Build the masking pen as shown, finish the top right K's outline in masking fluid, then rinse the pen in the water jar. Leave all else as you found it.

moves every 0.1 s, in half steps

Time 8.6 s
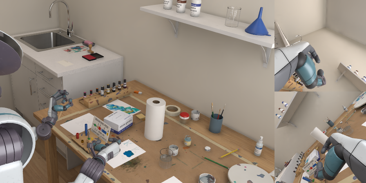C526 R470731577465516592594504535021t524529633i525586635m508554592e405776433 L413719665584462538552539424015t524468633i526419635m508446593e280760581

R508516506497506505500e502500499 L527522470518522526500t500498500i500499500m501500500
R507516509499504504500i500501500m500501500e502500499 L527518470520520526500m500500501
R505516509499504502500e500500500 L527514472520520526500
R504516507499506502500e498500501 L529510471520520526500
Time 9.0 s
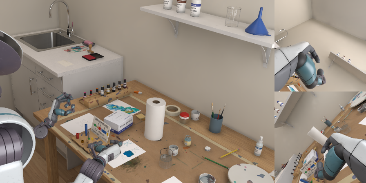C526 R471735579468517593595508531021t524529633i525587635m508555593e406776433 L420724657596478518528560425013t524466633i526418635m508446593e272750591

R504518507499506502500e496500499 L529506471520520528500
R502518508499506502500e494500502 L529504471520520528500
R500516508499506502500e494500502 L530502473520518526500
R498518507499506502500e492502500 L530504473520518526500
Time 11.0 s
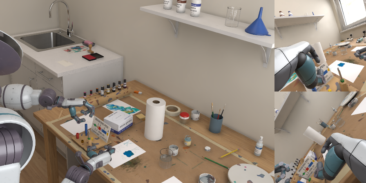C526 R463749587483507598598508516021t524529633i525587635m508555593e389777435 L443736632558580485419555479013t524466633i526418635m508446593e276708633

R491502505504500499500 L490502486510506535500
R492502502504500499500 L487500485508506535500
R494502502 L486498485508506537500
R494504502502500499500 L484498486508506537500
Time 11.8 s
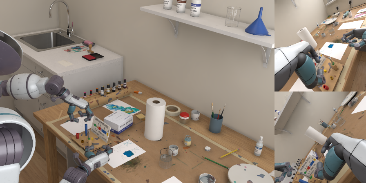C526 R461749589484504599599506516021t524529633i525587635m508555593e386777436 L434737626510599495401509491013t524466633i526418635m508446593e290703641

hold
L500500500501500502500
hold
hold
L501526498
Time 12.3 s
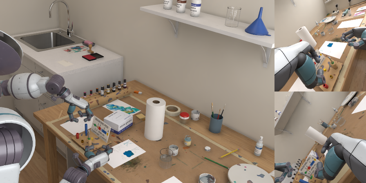C526 R460749589484504599599506516021t524529633i525587635m508555593e386777436 L434737626508600495401507491013t524466633i526418635m508446593e292703642

L505554496500502500500
L506576498
L504586499
L502588499
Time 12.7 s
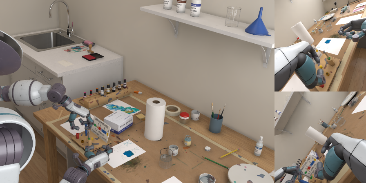C526 R460749589484504599599506516021t524529633i525587635m508555593e386777436 L435750626507600495401507492013t524466633i526418635m508446593e291709639

R500500500 L500580500
L500556500e495514491
L500532500
L500514500
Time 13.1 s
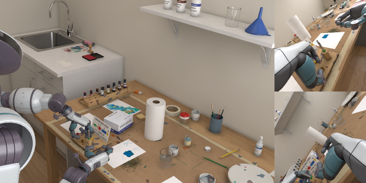C526 R461749589484503599599506516021t524529633i525587635m508555593e386776436 L435765626508600495401507492013t524466633i526418635m508446593e291713637

hold
hold
hold
hold
L500510500
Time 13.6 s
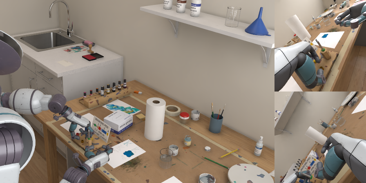C526 R460749589484504599599506516021t524529633i525587635m508555593e386776436 L435766626508600495401507492013t524466633i526418635m508446593e291713637

L499518502
L499520502
L500516500
L499510498
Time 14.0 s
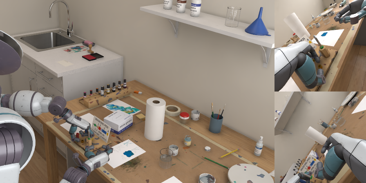C526 R460749589484504599599506516021t524529633i525587635m508555593e386776436 L435770626508600495401507492013t524466633i526418635m508446593e291714636

L500504500
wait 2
Lt500498500i500501500
Lt500495500i500505500
hold
Li501505500
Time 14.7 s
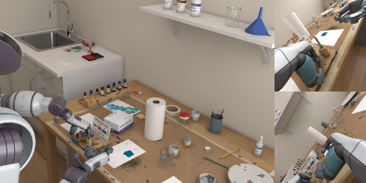C526 R460749589484503599599506516021t524529633i525587635m508555593e386776436 L435770626508600495401507492007t524462633i526422635m508446593e291715636

Li501505500
Lt500499500i501505500
Lt500498500i500505500
Lt500497500i500505500
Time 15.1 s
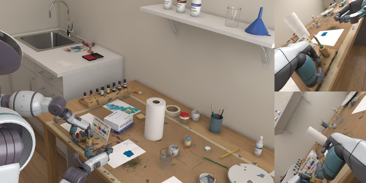C526 R460749589484503599599506516021t524529633i525587635m508555593e386776436 L435770626508600495401507492003t524460633i527427635m508446593e291715636

Lt500500499i500501500
Lt500499499i500502499m500500499
Lt500496498i501503498m500500496
Li501504497
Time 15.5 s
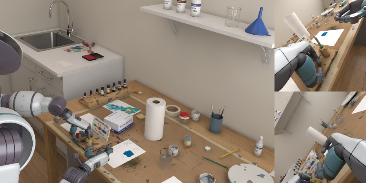C526 R461749589484504599599506516021t524529633i525587635m508555593e386776436 L435770626508600495401507492002t524459633i527428635m508446591e291715636

L500498500m500500496
L500484500t501495498i501505498m500500496
L501464498m500500496
L503436497m501500496
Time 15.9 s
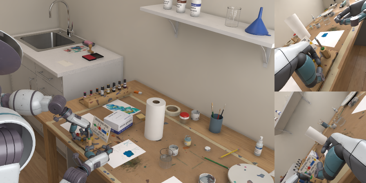C526 R460749589484503599599506516021t524529633i525587635m508555593e386776436 L435766626508600495401507492000t524458633i528429635m508446586e291713637

L505414496t501495498i500505498m501500496
L508400492m500500496
L513402486
L528420473m500499497e543490519
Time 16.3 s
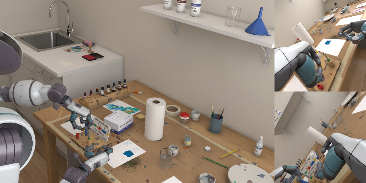C526 R460749589484503599599506516021t524529633i525587635m508555593e386776436 L437746624508600495401508492000t524458633i527429635m509446581e294708640

L542446463
L542482463
L533508470
L518512483
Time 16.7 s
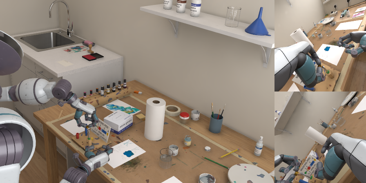C526 R461749589484503599599506516021t524529633i525587635m508555593e386777436 L445741616507600495401507492001t524458633i527429635m509445579e305712642

L505504495
hold
hold
L502502501
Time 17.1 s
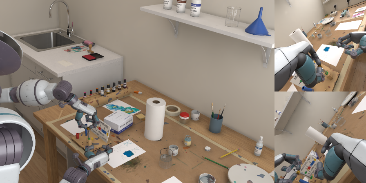C526 R460749589484503599599506516021t524529633i525587635m508555593e386777436 L446741616508600495401507492001t524458633i527429635m509445579e306713641

L504504501
L502506501
L501506502
L500506500
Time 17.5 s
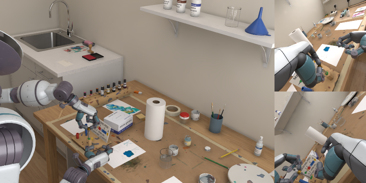C526 R461749589484504599599506516021t524529633i525587635m508555593e386777436 L446742616508600495401507492001t524458633i527429635m509445579e306713641

L500506500
L500506500
L500504500
hold
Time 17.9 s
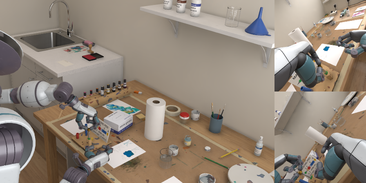C526 R460749589484504599599506516021t524529633i525587635m508555593e386777436 L446743616508600495401507492001t524458633i527429635m509445579e306713641

hold
L500514500
L500526500
L500534500
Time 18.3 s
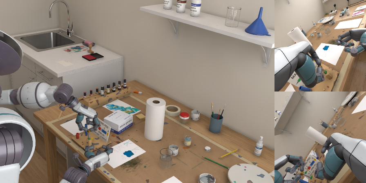C526 R460749589484504599599506516021t524529633i525587635m508555593e386777436 L446746616508600495401507492001t524458633i527429635m509445579e305715640

L500534500
L500536500
L500532500
L500526500
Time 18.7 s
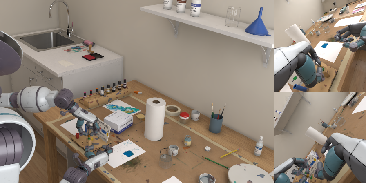C526 R460749589484504599599506516021t524529633i525587635m508555593e386777436 L446753616508600495401507492001t524458633i527429635m509445579e304717639

L500518500
hold
hold
hold
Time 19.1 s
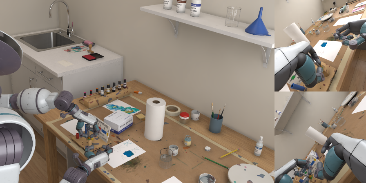C526 R460749589484504599599506516021t524529633i525587635m508555593e386777436 L446756616508600495401507492001t524458633i527429635m509445579e304718638

Lt502496499i501504499
Lt500499500i500501500
Lt500501500i500499500
hold
Lt500501500
Lt500501500i500499500
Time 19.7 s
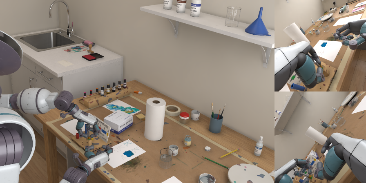C526 R460749589484504599599506516021t524529633i525587635m508555593e386777436 L446756616508600495401507492003t524460633i527428635m509445579e304718638

Lt500503500i499497500
Lt501507500i499490499m500501504
Lt501507500i499491500m500500507
Lt500503500m500500507
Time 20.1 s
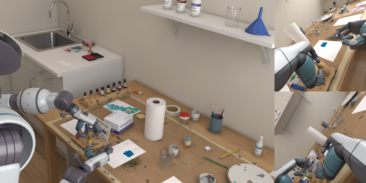C526 R460749589484504599599506516021t524529633i525587635m508555593e386777436 L446756616508600495401507492014t524466633i526419635m509445584e304718638

L500498500m499500508
L499478504m499500506
L499456511t500499500m500500505
L495442518498494499500
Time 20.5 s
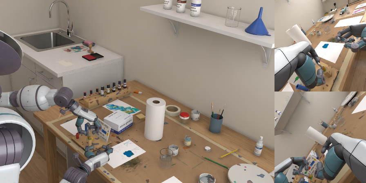C526 R460749589484503599599506516021t524529633i525587635m508555593e386777436 L446751617508600495401507492013t524466633i526418635m508445591e304716639

L491444519495486495500
L486462518490476493500e473484501
L483488515487470491500e463494494
L482500516487468489500
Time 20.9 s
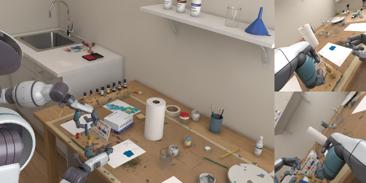C526 R460749589484503599599506516021t524529633i525587635m508555593e386776436 L443743621515598489405512472013t524465633i526418635m509445592e299713639

L483502513489468489500
L482500516489466489500
L481500514487466489500
L483500513487468489500
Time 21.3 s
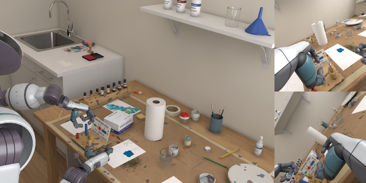C526 R460749589484503599599506516021t524529633i525587635m508555593e386777436 L440743624527595484416515448013t524465633i526418635m509445592e290715636

L483502513489466491500
L481502514489466491500
L481500514489468489500
L481500514487468489500
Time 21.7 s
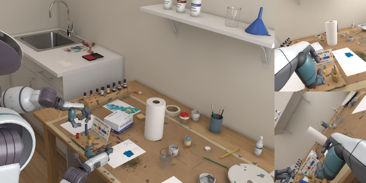C526 R460749589484503599599506516021t524529633i525587635m508555593e386777436 L436742627538591484433515427013t524465633i526418635m509445592e284719631

L482502511487466491500
L483502513489466491500
L485500513489466491500e488526479
L482500511489468489500
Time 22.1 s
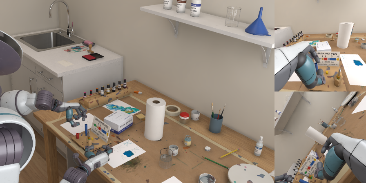C526 R460749589484504599599506516021t524529633i525587635m508555593e386777436 L433742630549586486455511411013t524465633i526418635m509445592e281724626

L482502511487468489500
L482502511487466491500
L484506511489466491500
L484524511489468491500
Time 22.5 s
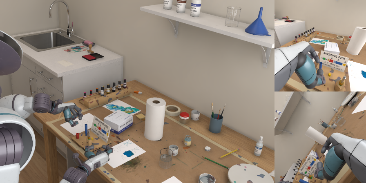C526 R461749589484504599599506516021t524529633i525587635m508555593e386777436 L429743633559580491479505402013t524465633i526418635m509445592e280731620

L484546511490470493500e496544457
L490568507492478494500e492540457
L497580503497488497500e491532459
L500566500e492522471
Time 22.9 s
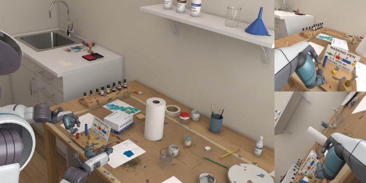C526 R460749589484504599599506516021t524529633i525587635m508555593e386776436 L427758635563578496493500400013t524465633i526418635m509445592e278739610

L500540500e496512485
L499518498e498506492
Le499502498
hold
hold
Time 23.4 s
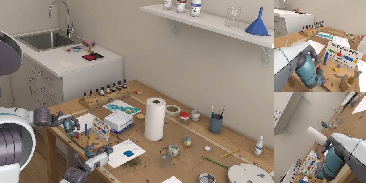C526 R460749589484504599599506516021t524529633i525587635m508555593e386777436 L427761635563578496493501400013t524465633i526418635m509445592e277741608

L501510502
L501520502
L500522500
L499520498
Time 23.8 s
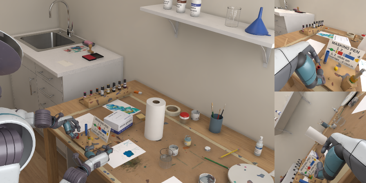C526 R460749589484504599599506516021t524529633i525587635m508555593e386777436 L428764635563578496493501400013t524465633i526418635m509445592e277742607

L500518500
L500516500
hold
hold
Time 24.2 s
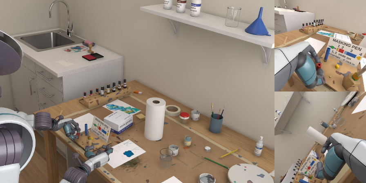C526 R460749589484504599599506516021t524529633i525587635m508555593e386777436 L427767635563578496493501400013t524465633i526418635m509445592e277743606

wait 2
Lt500499500i500502500
Lt500496500i500505500
hold
Li500505500
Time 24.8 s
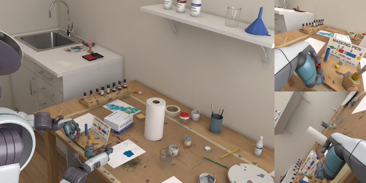C526 R460749589484504599599506516021t524529633i525587635m508555593e386777436 L427767635563578496493501400007t524462633i526422635m509445592e277743606

Lt500498500i500505500
Li500505500
Lt500498500i500505500
Lt500501500i500501500
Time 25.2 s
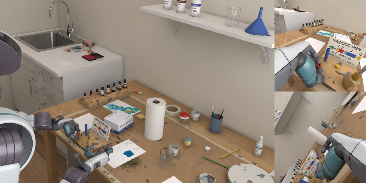C526 R460749589484503599599506516021t524529633i525587635m508555593e386777436 L427767635563578496493501400004t524461633i527427636m509445592e277743606

Lt500499499i500501499
Lt501497498i501503498m500500496
L500498500t501495498i501504498
L500490500i501504498m500500496
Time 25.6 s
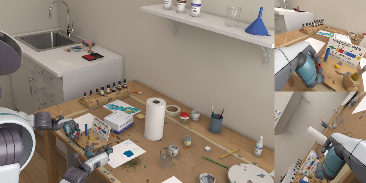C526 R460749589484504599599506516021t524529633i525587635m508555593e386777436 L427767635563578496493501400003t524460632i527428635m509445589e277743606

L500476500t500495498i500505498m500500496
L502462499m500500496
L505448496t500495499m500500496e515488523
L508428492m500500496e521486529
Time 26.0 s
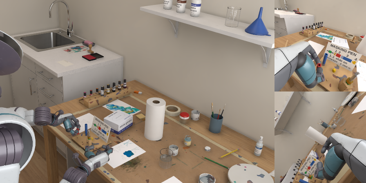C526 R460749589484503599599506516021t524529633i525587635m508555593e386777436 L428759634563578496493501400002t524460632i527429635m509445585e278742608

L510412491i501505498m500500496e532488533
L516412483498500501500e544496531
L526420474t501494498m500499497e559504527
L539442460e575520514
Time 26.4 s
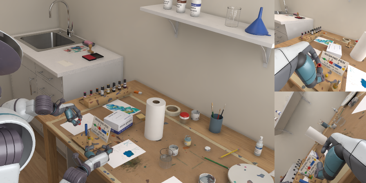C526 R460749589484503599599506516021t524529633i525587635m508555593e386777436 L433739630563577496493500400002t524459633i527428635m509445580e287741615

L549464451e586532503
L555486445e587538492
L553498446e581536486
L542510457e558528484
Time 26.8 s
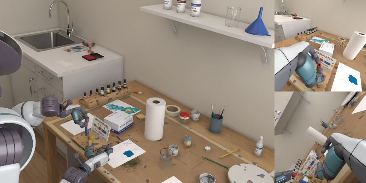C526 R461750589484504599599506516021t524529633i525587635m508555593e386777436 L444736618563578496493500400002t524459633i527428635m509444579e306748614

L527516472
L513512486
L503504497
hold
hold
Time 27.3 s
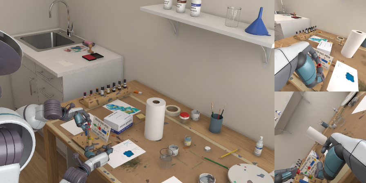C526 R460749589484504599599506516021t524529633i525587635m508555593e386777436 L446738615563578496493500400002t524459633i527428635m509444579e310751611

L501502502
L499504502
L499506502
L500506500
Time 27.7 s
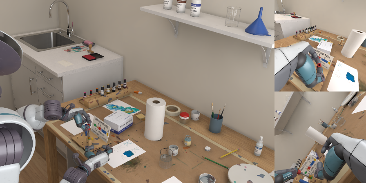C526 R460749589484504599599506516021t524529633i525587635m508555593e386777436 L446739616563578496493500400002t524459633i527428635m509444579e310751611

L500506500
L500506500
L500506500
hold
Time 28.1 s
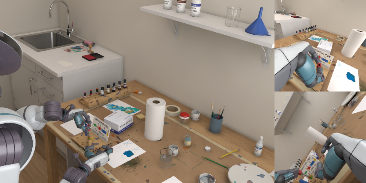C526 R460749589484504599599506516021t524529633i525587635m508555593e386777436 L446740616563578496493500400002t524459633i527428635m509444579e309751611

L500502500
hold
hold
hold
L500514500
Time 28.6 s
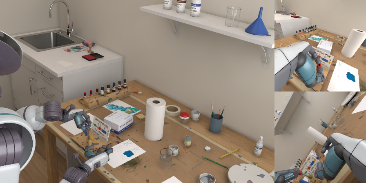C526 R460749589484504599599506516021t524529633i525587635m508555593e386777436 L446741616563578496493500400002t524459633i527428635m509444579e309751611

L500530500
L500536500e483504490
L500534500e483502492
L500530500e486502494
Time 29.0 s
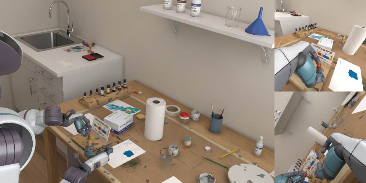C526 R460749589484504599599506516021t524529633i525587635m508555593e386777436 L446749616563578495493500400002t524459633i527428635m509444579e306752609

L500520500
L500508500
hold
L500502500
hold
Lt500496499i500504499
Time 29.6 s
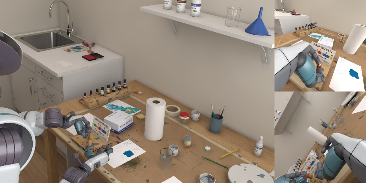C526 R460749589484503599599506516021t524529633i525587635m508555593e386777436 L446750616563578496493500400002t525459633i527428635m509444579e304753608

Lt500499500i500501500
Lt500501500i500499500
hold
Lt500501500
Lt500501500i500499500
L500500500t500503500i500497500
Lt500507500i499491499m500501504
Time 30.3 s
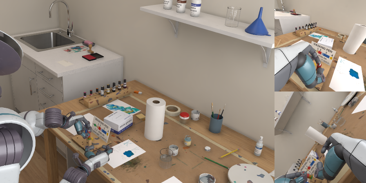C526 R460749589484504599599506516021t524529633i525587635m508555593e386777436 L446750616563578496493500400007t525462633i527425635m509444579e304753608

Li499492500m500500507
Lt500503500m500500507
L498496501t500499500m500500507
L490480501m500501506
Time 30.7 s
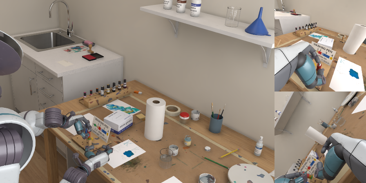C526 R460749589484503599599506516021t524529633i525587635m508555593e386777436 L446750616563578496493500400014t524466633i526418635m509445587e304752608

L480464503501500502500m500501505
L476462519504502513500
L479470535507504525500m500500502e518460551
L486482547509506531500e528456556
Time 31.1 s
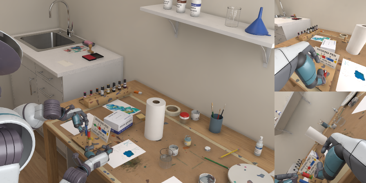C526 R460749589484503599599506516021t524529633i525587635m508555593e386777436 L441743621553585498491503400013t524465633i526418635m509446592e305747614

L493494550508506535500e535460550
L497502549508506535500e540464545
L497500549510508535500
L495502549508508537500
